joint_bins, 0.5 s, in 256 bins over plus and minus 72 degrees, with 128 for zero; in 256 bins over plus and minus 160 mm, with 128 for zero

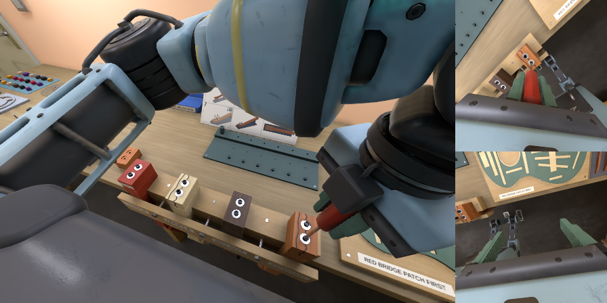R joints 40 114 23 126 132 -102 43, 291 -365 302, 0 0 -100, 0 -100 0, 110. L joints 129 -2 -74 104 106 -102 -127, 316 -79 217, 0 1 -100, -83 -56 -1, 26. Torso joints 404. Base. Head 20 48. Camera 188 27 447, 63 23 -74, 34 -94 0

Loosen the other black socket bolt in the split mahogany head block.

128 128 128 128 128 128 128 255 132 129 123 129 130 133 115 0 128 128 128 128 128 128
